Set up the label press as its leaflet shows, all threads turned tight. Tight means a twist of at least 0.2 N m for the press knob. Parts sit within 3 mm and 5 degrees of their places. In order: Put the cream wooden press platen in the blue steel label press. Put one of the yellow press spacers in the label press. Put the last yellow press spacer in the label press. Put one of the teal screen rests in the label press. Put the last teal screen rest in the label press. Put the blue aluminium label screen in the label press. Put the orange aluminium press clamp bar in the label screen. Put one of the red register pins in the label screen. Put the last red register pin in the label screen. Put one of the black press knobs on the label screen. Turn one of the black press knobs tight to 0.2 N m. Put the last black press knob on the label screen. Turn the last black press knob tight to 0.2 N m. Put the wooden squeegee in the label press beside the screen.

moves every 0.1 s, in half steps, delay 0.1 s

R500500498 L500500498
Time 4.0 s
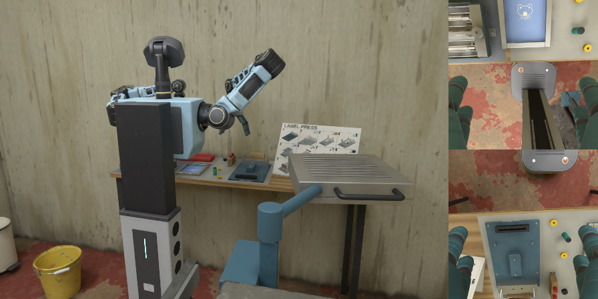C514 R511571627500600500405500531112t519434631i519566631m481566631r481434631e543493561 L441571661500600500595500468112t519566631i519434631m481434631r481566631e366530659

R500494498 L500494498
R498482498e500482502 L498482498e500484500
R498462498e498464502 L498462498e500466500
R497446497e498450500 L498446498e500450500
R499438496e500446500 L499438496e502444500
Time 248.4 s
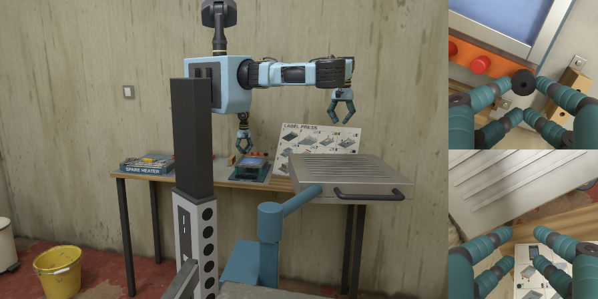C514 R620550576500600500415500553021t519482631i519518631m481518631r481482631e584502509 L528617714500600500401500485022t519519631i519481631m481493627r481507627e470511718

L478500486500366500500t500506500i500494500m500487503r500513503
L480500482500358500500t499505500i500497500m500488503r500512503
L484498480500356500500t499501500m500491502r500509502e486504500
L488498478500354500500t500499500e490502500
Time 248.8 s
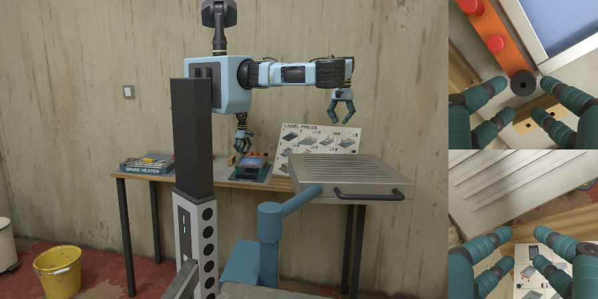C514 R620550576500600500415500553021t519482631i519518631m481518631r481482631e584502509 L525617713500600500434500425034t519526631i519475631m481482630r481518629e466513718

L494500478500354500500m500496501r500504501
L498500476500356500500
L504500478500356500500
L506500478500356500500
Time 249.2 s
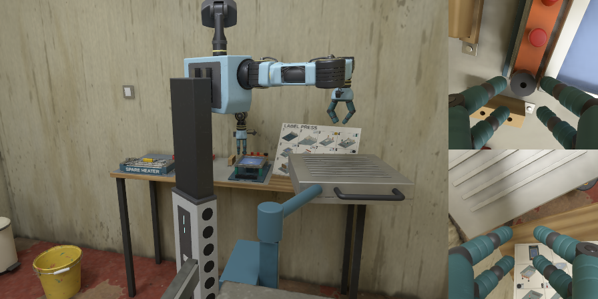C514 R620550576500600500415500553021t519482631i519518631m481518631r481482631e584502509 L524617709500600500520500402034t519525631i519475631m481476631r481524631e465514718

L510500480500354500500
L514498484500354500500e510514496
L518498488500354500500e514512496
L520500492502356500500e514512496
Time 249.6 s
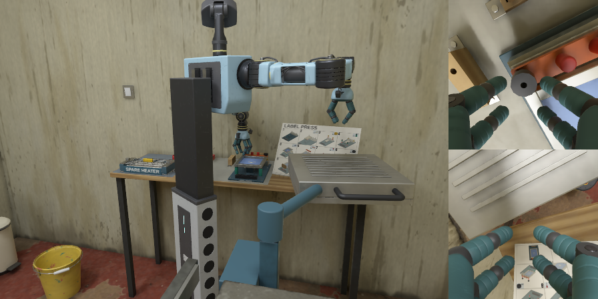C514 R620550576500600500415500553021t519482631i519518631m481518631r481482631e584501509 L525617706500600500580500440034t519525631i519475631m481476631r481524631e465516717

L522500496502356500500e514514496
L516500498500380500500
L510498500500424498500
hold
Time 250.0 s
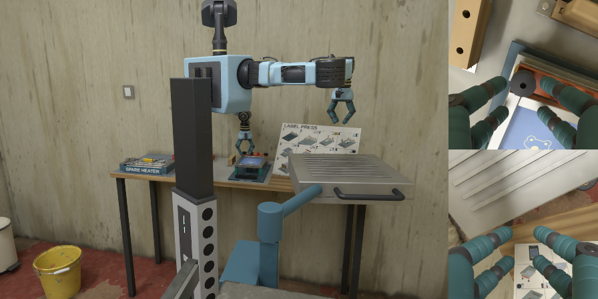C514 R620550576500600500415500553021t519482631i519518631m481518631r481482631e584501509 L529617705500600500599500516034t519525631i519475631m481476631r481524631e467518717

hold
hold
hold
L498500498500502500500t499495500i500506500m500506500r500495500
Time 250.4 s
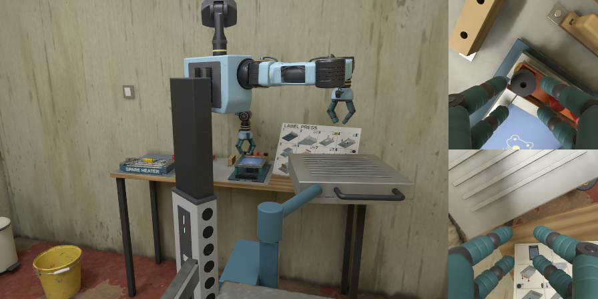C514 R620550576500600500415500553021t519482631i519518631m481518631r481482631e584501508 L530617705500600500595500531034t519525631i519475631m481476631r481524631e467519717

L498500498500504500500i500506499m500506499r500494499
L496500498500508500500t500484495i500526490m500526490r500474490
L494498498500520500500t500496500i500505500m500505500r500496500
L488498500500556500500t500502501i500498501m500501502r500499502
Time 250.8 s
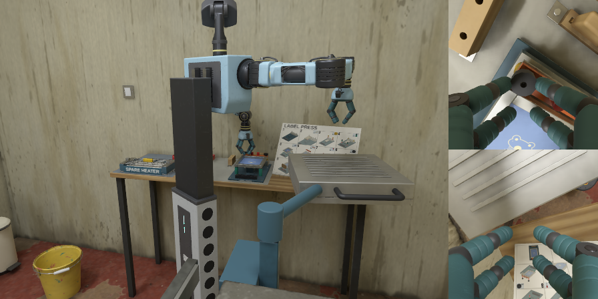C514 R620550576500600500415500553021t519482631i519518631m481518631r481482631e584501509 L529617705500600500596500528021t518519630i519482630m481490628r481510627e467519717

L482498500500596500500t500489496i500518493m500509497r500491497
L478500502500626500500t500473486i500540475m500533477r500467478
L478500504500638500500t500462474i500551454m500544456r500456456e494482504
L478498508500642500500t500464476i500549456m500538462r500462462e496482504
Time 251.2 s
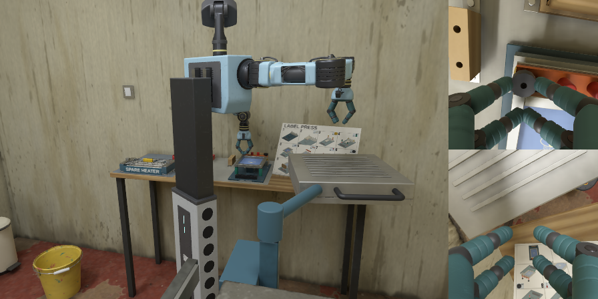C514 R620550576500600500415500553021t519482631i519518631m481518631r481482631e584501509 L527617705500600500597500476018t519517629i519483630m481495627r481505627e466518717

L480498512500644500500i500549456r500462463e496482504
L482498516500644500500i500550455e496482504
L486498520500644500500
L490498522500644500500
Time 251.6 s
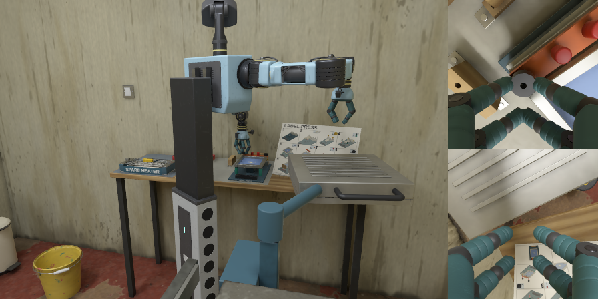C514 R620550576500600500415500553021t519482631i519518631m481518631r481482631e584501508 L524618707500600500548500412017t519517629i519483630m481496626r481505626e465515718

L494498522500644498500
L500498522500644498500
L504498522500644500500
L510498520500646500500e520490500
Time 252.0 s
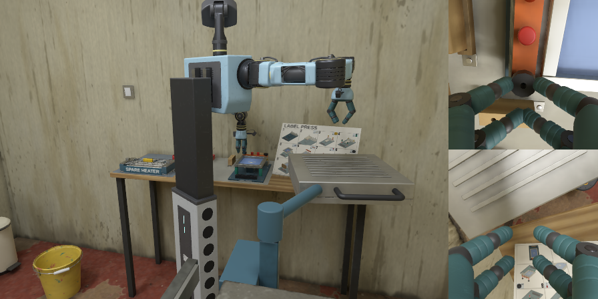C514 R620550576500600500415500553021t519482631i519518631m481518631r481482631e584501508 L524618711500600500469500405017t519517629i519483630m481496626r481505626e465513718

L512498516500646500500e524490500
L516498512500644500500e524488500
L518498510500636500500
L512498506500598500500
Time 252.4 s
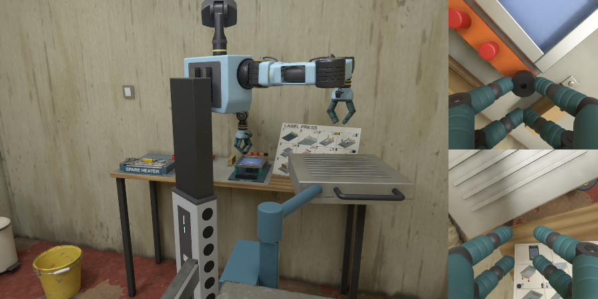C514 R620550576500600500415500553021t519482631i519518631m481518631r481482631e584501508 L526618714500600500409500458017t519517629i519483630m481496626r481505626e468512718

L506498502500554500500
L502496500500522500500
hold
L498498500
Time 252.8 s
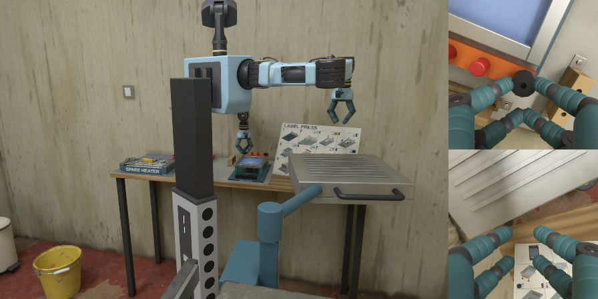C514 R620550576500600500415500553021t519482631i519518631m481518631r481482631e584502508 L528618714500600500400500491017t519517629i519483630m481496626r481505626e470512718

hold
hold
L496498500500494500500t500480491i500532482m500523484r500477484
L494498500500482500500t500501500i500501500m500499500r500499500
L488498498500444500500t500502500i500498500m500498500r500502500
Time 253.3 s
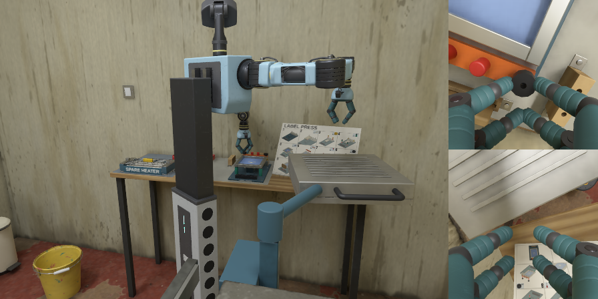C514 R620550576500600500415500553021t519482631i519518631m481518631r481482631e584502509 L528618714500600500401500489018t519517629i519483630m481495627r481505627e470512718

L482498494500404500500t500504500i500496500m500496500r500504500
L480498490498374500500t500503500i500496500m500497500r500504500e474514500
L480500486498360500500e472520498
L482500482500356500500e476516498
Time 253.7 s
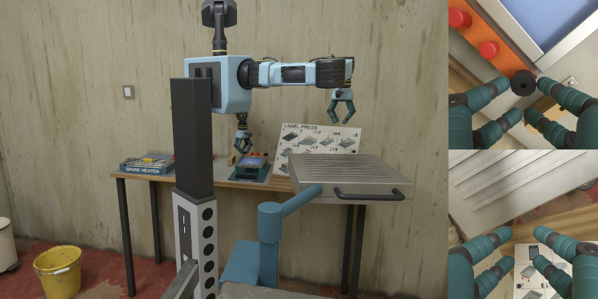C514 R620550576500600500415500553021t519482631i519518631m481518631r481482631e584502509 L526617713500600500420500441027t519522629i519478631m481491627r481509627e467512718

L486500480500354500500t500499501m500491502r500509502e484512498
L492498476500354500500t500501501i500499500m500489503r500511503
L496498476500354500500m500489503r500511503
L500500476500356500500t500502501i500499500m500492502r500508502
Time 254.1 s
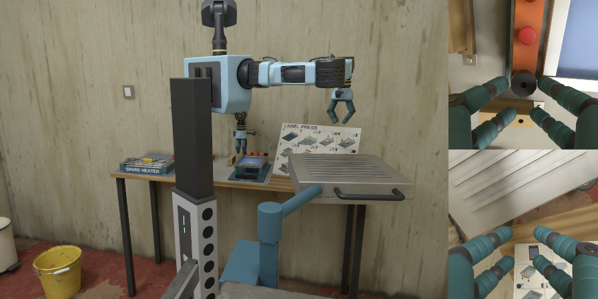C514 R620550576500600500415500553021t519482631i519518631m481518631r481482631e584501509 L524617710500600500490500401029t519522630i519477631m481483629r481517629e464515718

L504500478500356500500i500499500
L508500480500356500500m500497501r500503501
L514498482500354500500e510510498
L516498486500354500500
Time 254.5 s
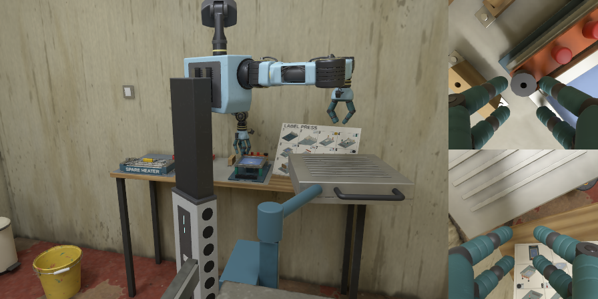C514 R620550576500600500415500553021t519482631i519518631m481518631r481482631e584501509 L525617706500600500566500425032t519524631i519476631m481477631r481523631e463517717

L518500490500354500500m500499500r500501500
L520500494500356500500
L520500498500364500500
L514498500502402500500
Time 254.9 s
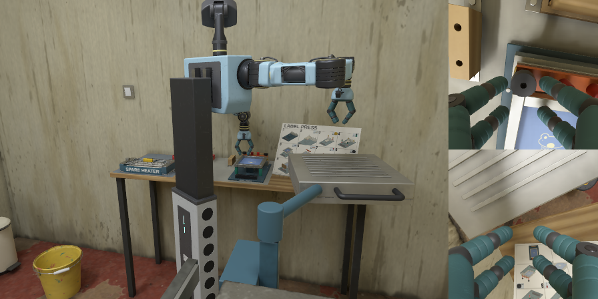C514 R620550576500600500415500553021t519482631i519518631m481518631r481482631e584501509 L529617705500600500600500507032t519524631i519476631m481476631r481524631e465520716

L506498500502444500500
hold
hold
hold
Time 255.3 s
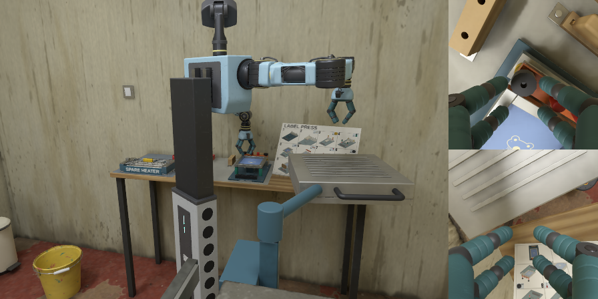C514 R620550576500600500415500553021t519482631i519518631m481518631r481482631e584501509 L530617705499600500595500531032t519524631i519476631m481476631r481524631e466521716

hold
L498500498500504498500t500495500i500510500m500510500r500490500
L498500498500506498500
L496500498500510500500t500495500i500504500m500505500r500495500
L496498500500520500500i500499500m500504500r500496500
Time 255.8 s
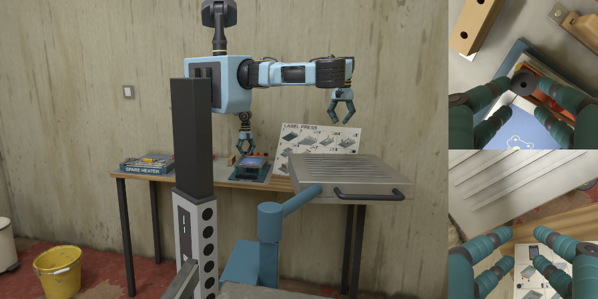C514 R620550576500600500415500553021t519482631i519518631m481518631r481482631e584501509 L530617705500600500595500530023t519521631i519481631m481482631r481518631e466521716

L490498500500556500500t500484494i500524489m500522490r500478490
L482500500500596500500t500470484i500544471m500540472r500460472e496486504
L478500502500626500500t500465476i500550457m500543460r500457460e494484504
L476498504500638500500t500469481i500547463m500533472r500467472e494482504
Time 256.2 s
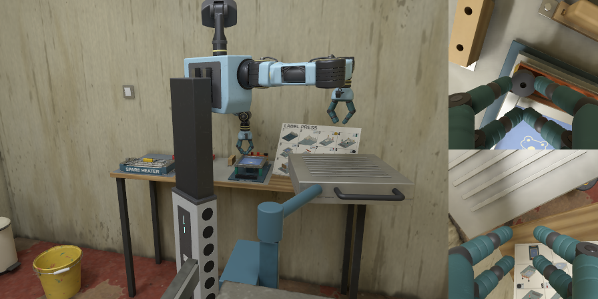C514 R620550576500600500415500553021t519482631i519518631m481518631r481482631e584501509 L528618705500600500600500504019t519517630i519482631m481495627r481505627e465520716

L476498510500642500500t499469482i500546465m500532474r500468474e492484504
L480498514500644500500t499470483i500546466e494484504
L482498518500644500500r500468475e496484504
L486498520500644500500e498484504
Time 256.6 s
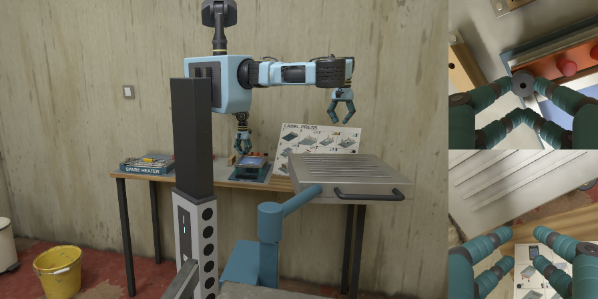C514 R620550576500600500415500553021t519482631i519518631m481518631r481482631e584501508 L525618706500600500573500431018t518517630i519483631m481495627r481505626e464518717

L490498522500644500500e502484504
L496498522500644500500t500471484i500545467m500531475r500469475
L500498522500644500500
L504498522498644500500m500531476r500469476
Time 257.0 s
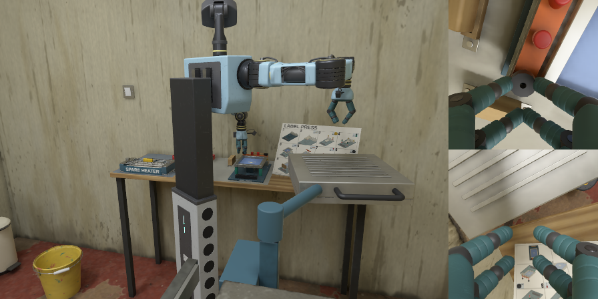C514 R620550576500600500415500553021t519482631i519518631m481518631r481482631e584502509 L524618709500600500499500400018t518517630i519483631m481495627r481505627e464515718

L510498520498644500500
L514498518500644500500i500545468
L516498514500644500500
L518498510500638500500e526494498
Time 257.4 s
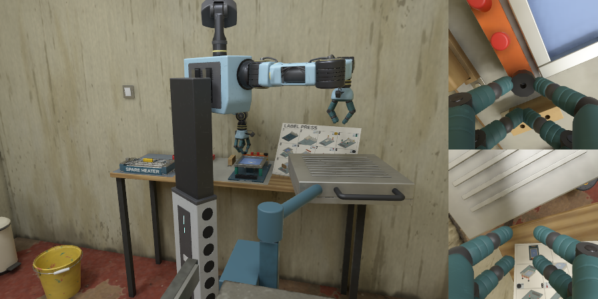C514 R620550576500600500415500553021t519482631i519518631m481518631r481482631e584502509 L525618713500600500426500433018t518517630i519483631m481495627r481505627e466514718

L514498506500598500500e522490500
L506498502500554500500t500472485i500544469m500530477r500470477e514492500
hold
L498498500500506500500
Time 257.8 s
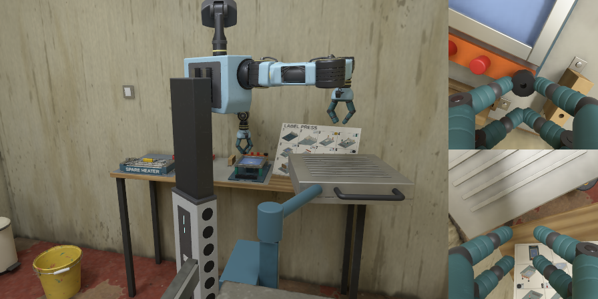C514 R620550576500600500415500553021t519482631i519518631m481518631r481482631e584502509 L528618714500600500401500488018t519517630i519483631m481495627r481505627e469513718

L498498500
hold
hold
L498498500500494500500t500485494i500525488m500517490r500484490
L496498500500482500500t500499500i500500499m500499500r500499500
